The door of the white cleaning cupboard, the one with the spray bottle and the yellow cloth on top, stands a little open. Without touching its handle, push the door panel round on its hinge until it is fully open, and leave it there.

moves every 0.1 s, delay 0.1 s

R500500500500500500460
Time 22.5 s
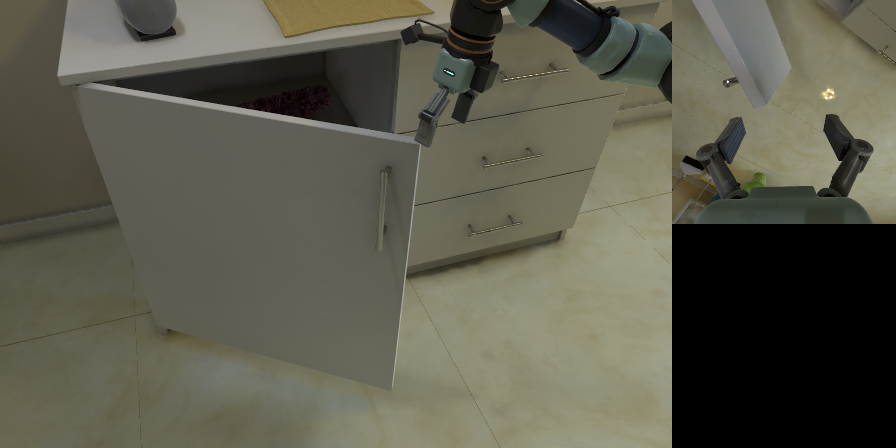C542 R540615432486599499563510577096e620584427

R497492502499500502460
R493481505498500506460
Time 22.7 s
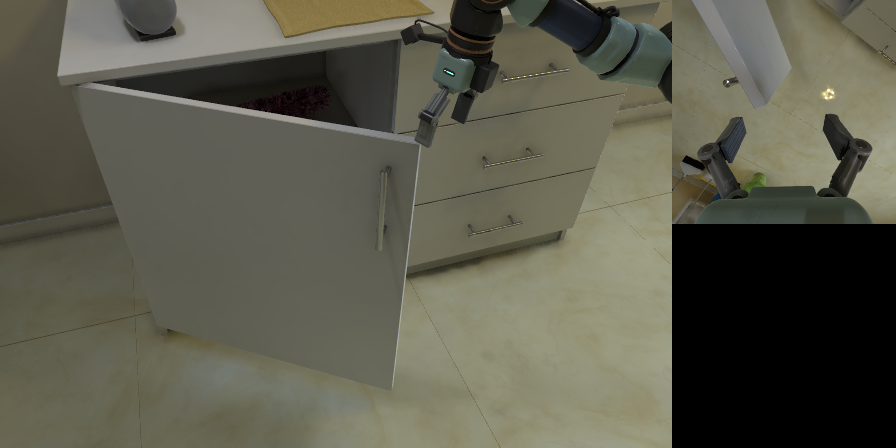C542 R540615433485599498563511577091e620584427

R489469509497500509460
R486459511496500512460
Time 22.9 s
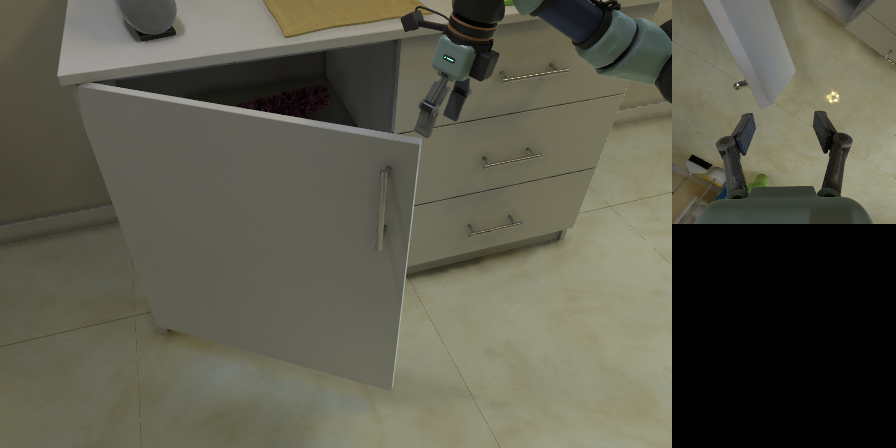C542 R537607435478597496562517576060e619584428

R484455512495500514460
R485457512495500513460
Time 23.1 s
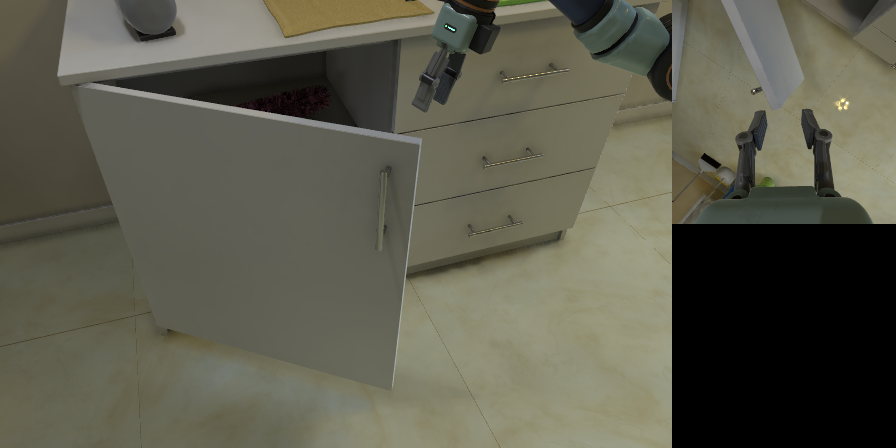C542 R535599436470595493560524576038e618583429

R487464510496500511469
R490473507497500508500
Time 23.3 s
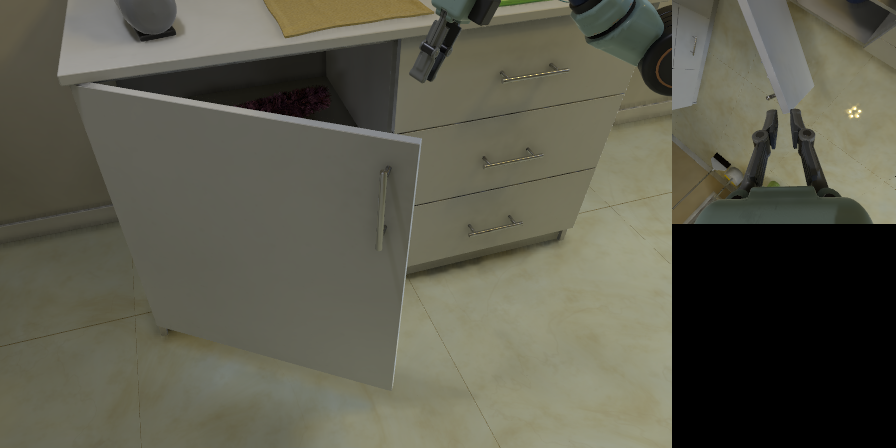C542 R532590439461592490558533575009e616582431

R494484504498499505500
R497493502
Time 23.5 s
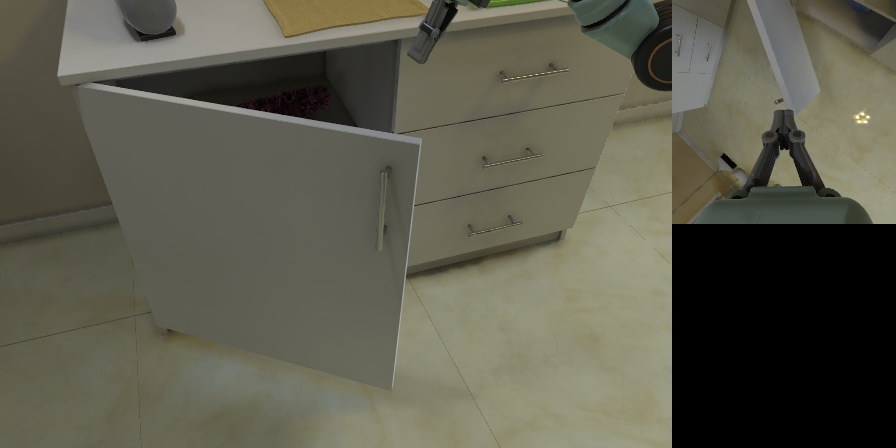C542 R530585440456589488555538574000e613581434

R499499500500500501500
hold
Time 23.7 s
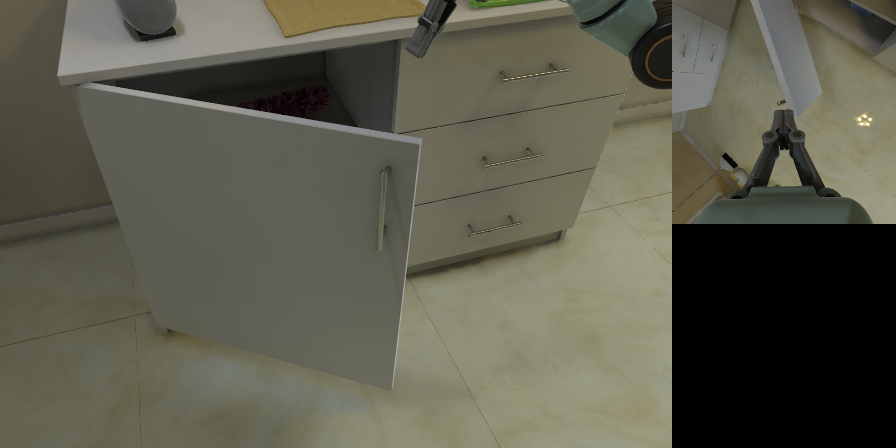C542 R529584441455589487555538574000e613581434

hold
hold
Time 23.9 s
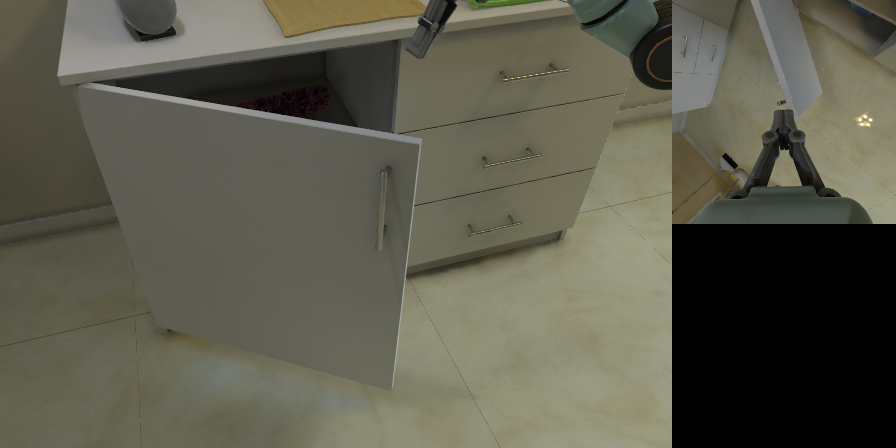C542 R529584440455589488555538574000e613581434

B500499500
B501494503
B502486509
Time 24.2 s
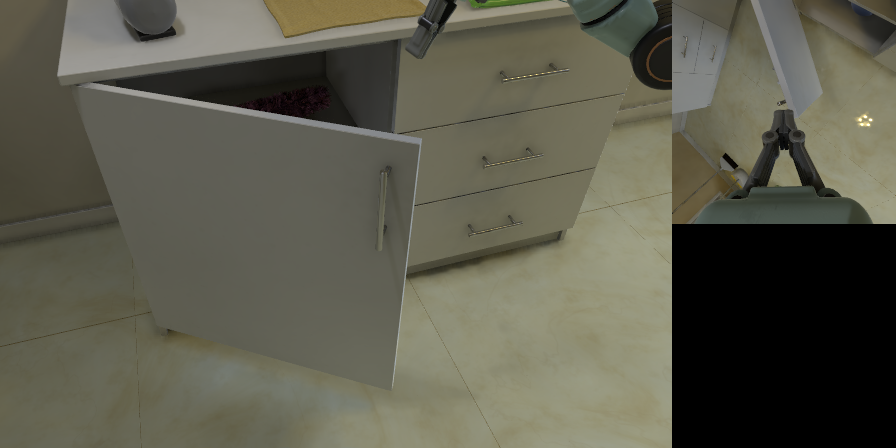C542 R529585441455589487555538574000e613581434

B504476515
B506466521
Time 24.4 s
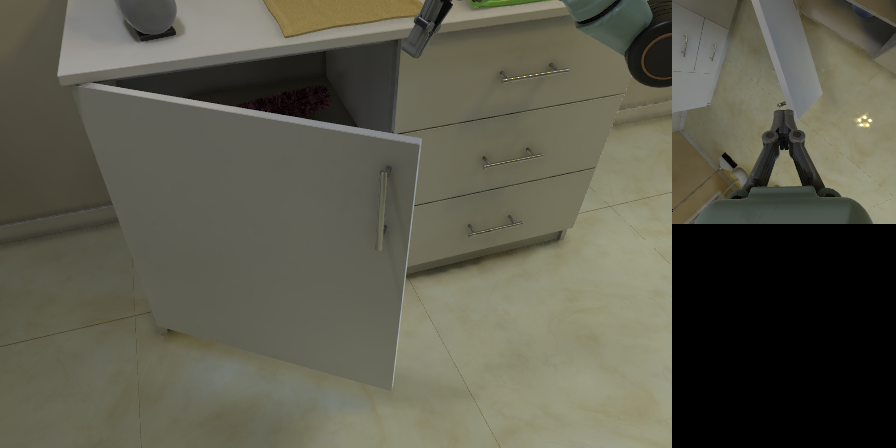C542 R527585442455589487554538575000e612581436

R499499502 B508458525
B509452529
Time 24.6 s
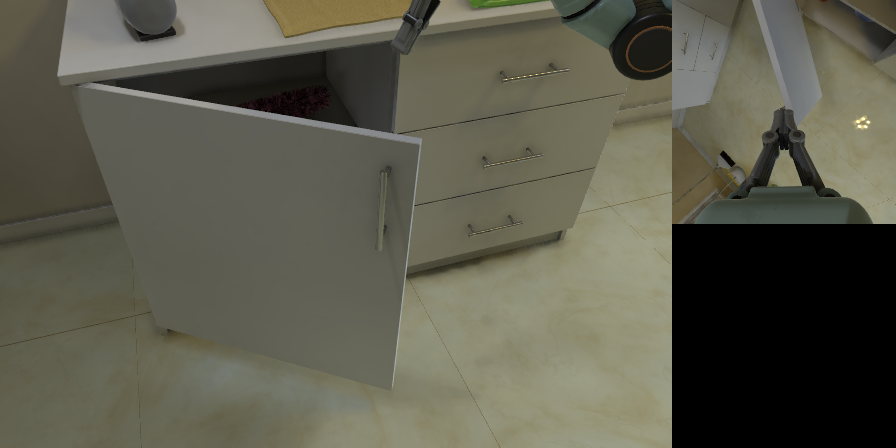C542 R523585445456589485551538577000e609581441

B510445533
B511440537
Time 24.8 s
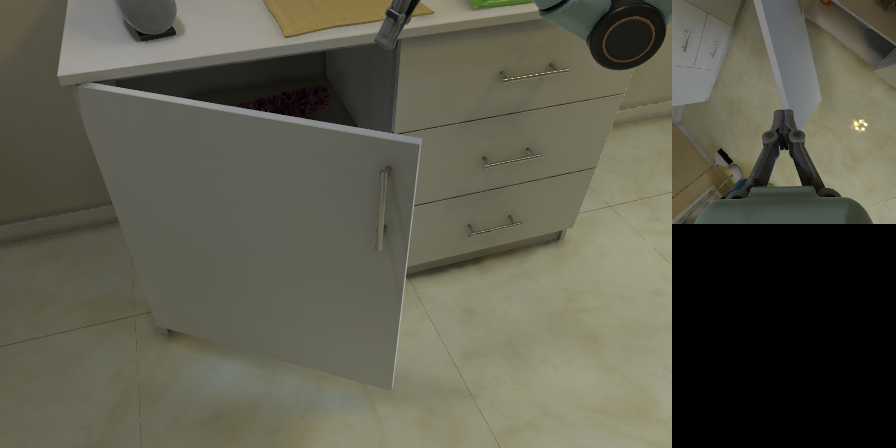C542 R517584449457589483547538580000e603581448

B512437539
B513435540
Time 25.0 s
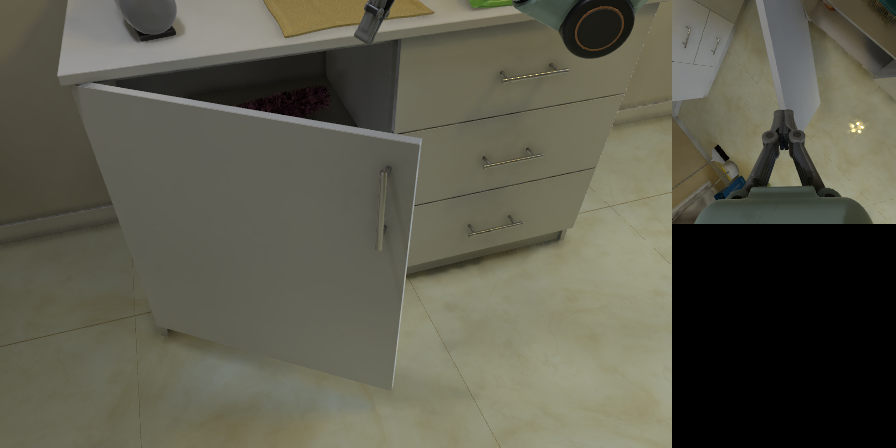C542 R509584454458589481543538582000e595581458

B513433541
B512435540
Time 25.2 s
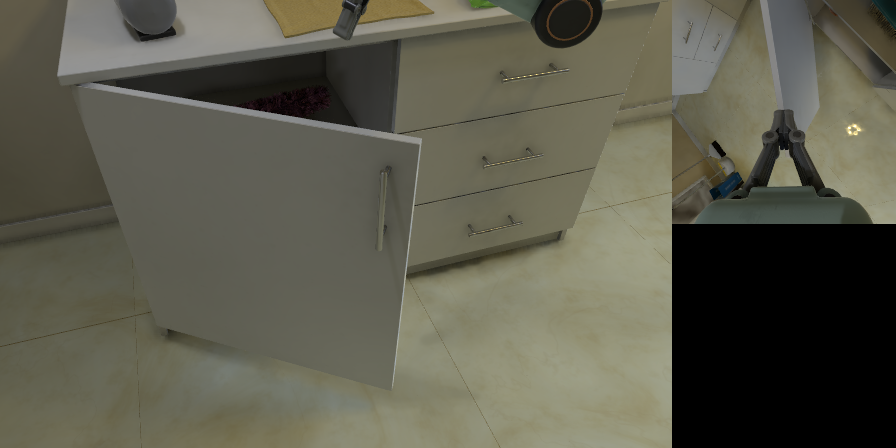C542 R501584458459589478537538585000e587581467

B512436539
R500500500 B512440536
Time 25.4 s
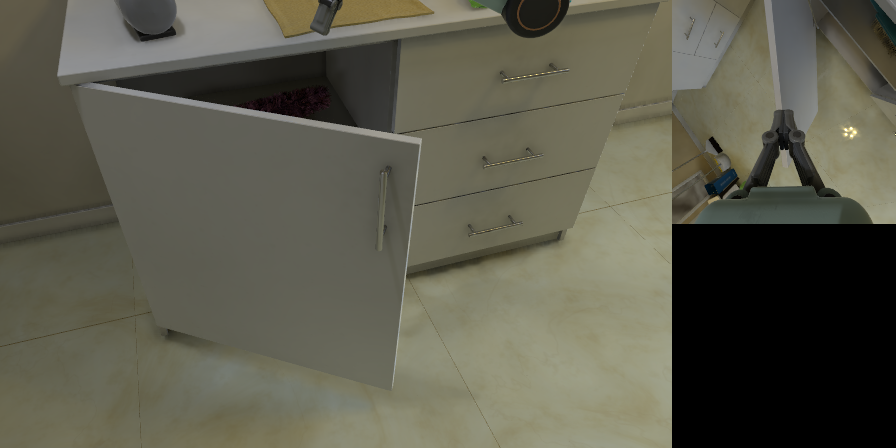C542 R492584461460589476532538587000e577581476

B511445534
B509452530
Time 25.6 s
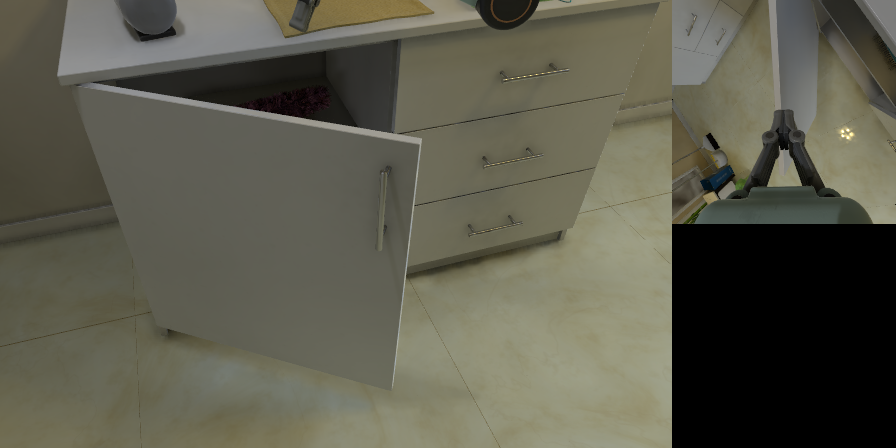C542 R482584465462589473526538589000e564581487

B507458526
B506467520
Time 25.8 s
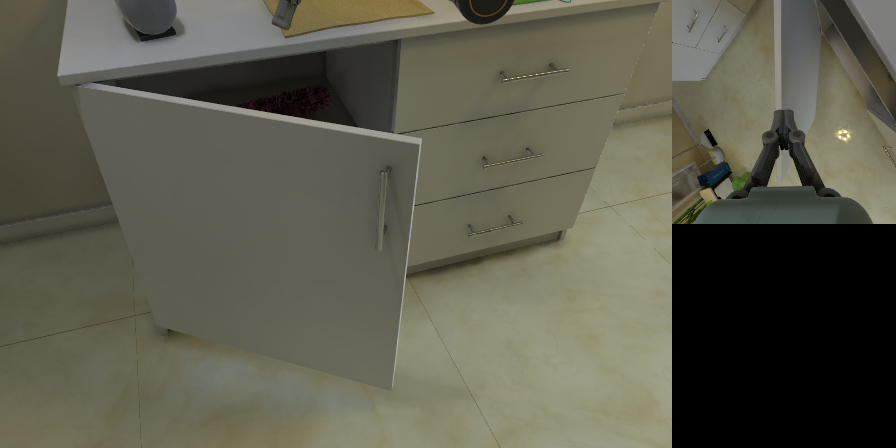C542 R477584466463589472523538590000e560581490

B504475515
B502485510
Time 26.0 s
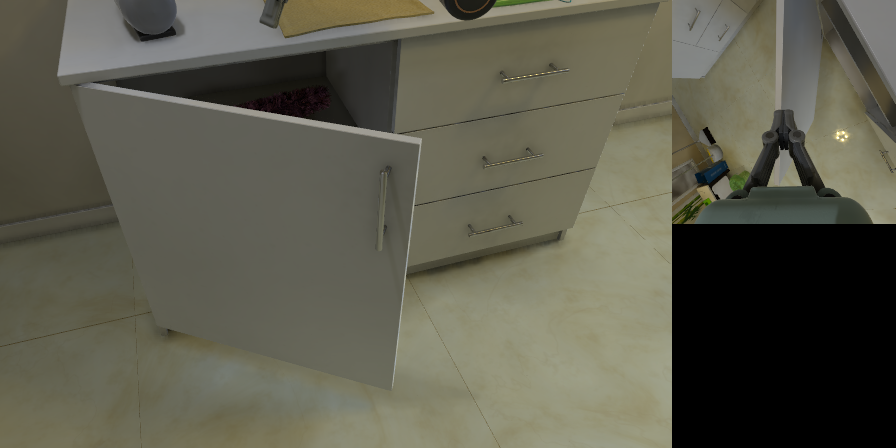C542 R473584467464589471520538590000e554581494

hold
hold
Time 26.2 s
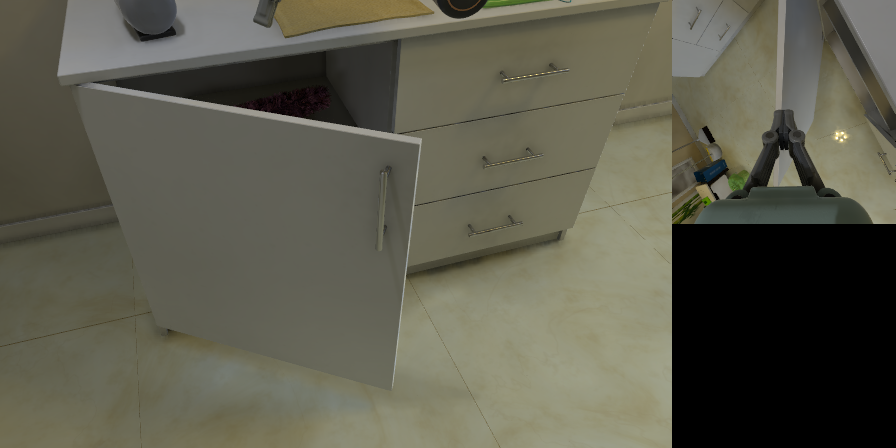C542 R472584467464589470519538590000e551581496

hold
hold
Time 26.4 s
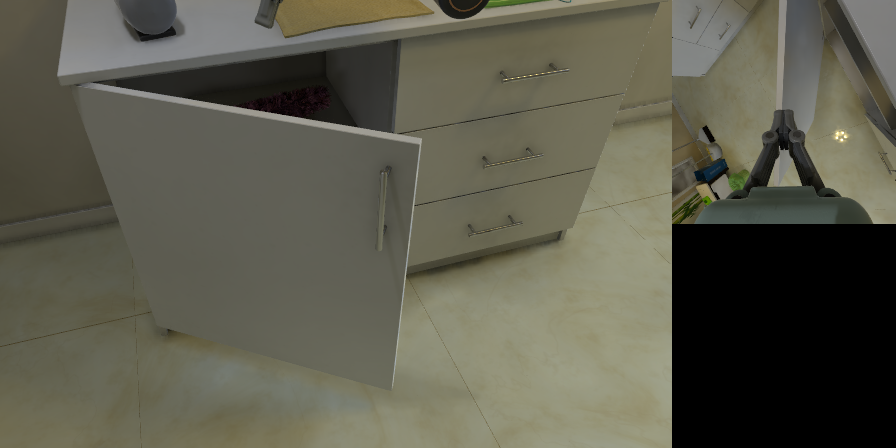C542 R472584467464589470519538590000e552581495

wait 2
R500501500
R500505500e500505500
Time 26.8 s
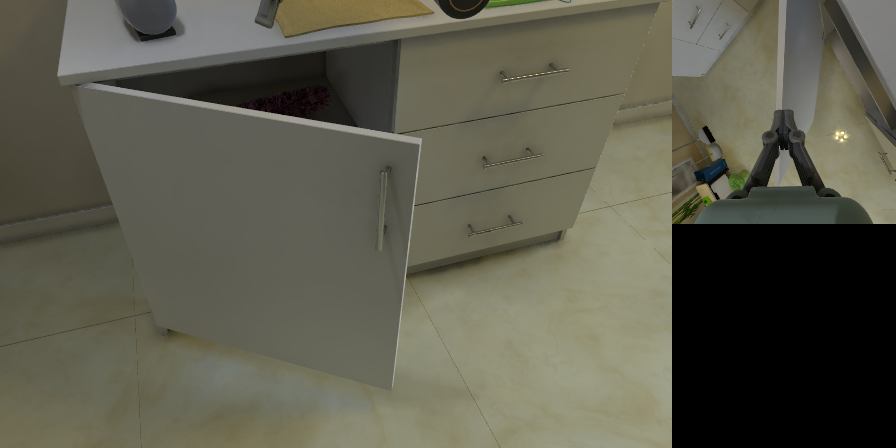C542 R472584467464589470519538590000e552581495

R500511500e500512500
R500517500e499517500
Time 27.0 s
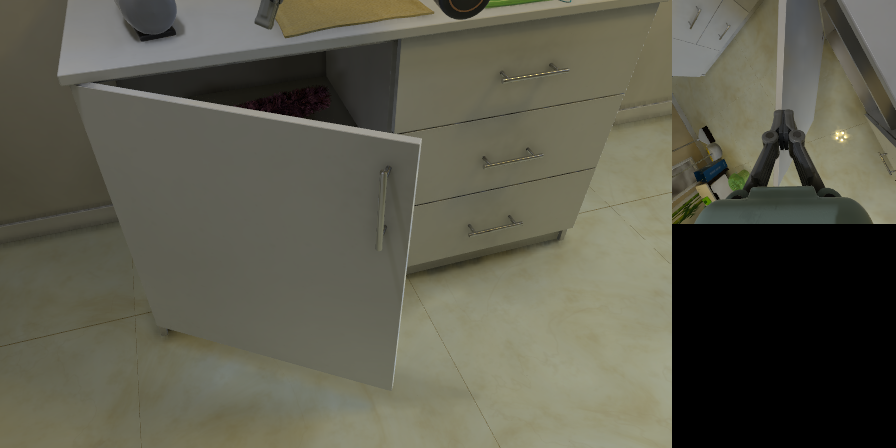C542 R472585467464589470519538590000e552582495

R500521500e501520500
R500526500e503522501
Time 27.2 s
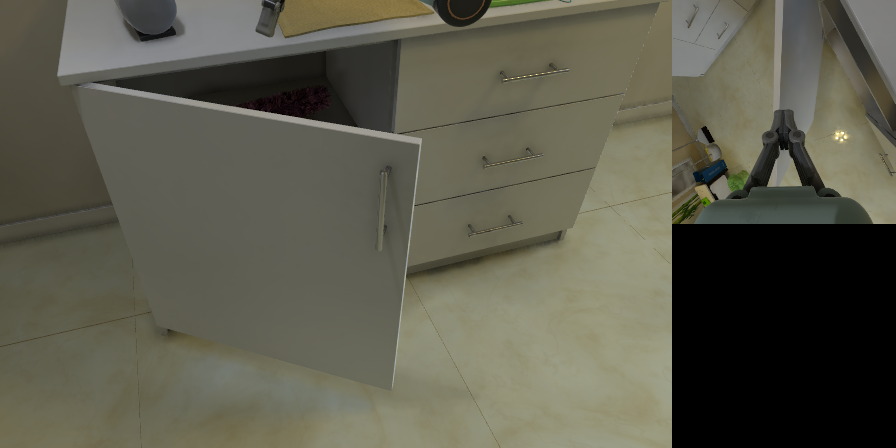C542 R472589467464589470519538590000e552585495

R500525500e503522500
R500521500e501521500
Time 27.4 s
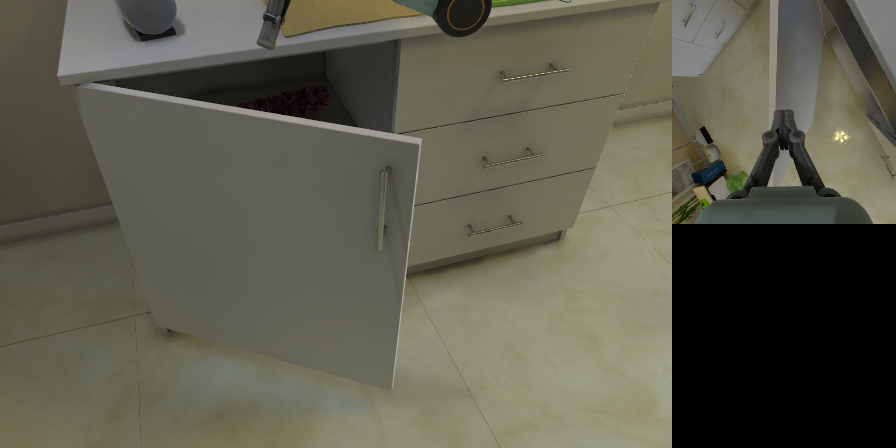C542 R472595467464589470519538590000e552590496

R500519500e500520500
R500518500e499519500
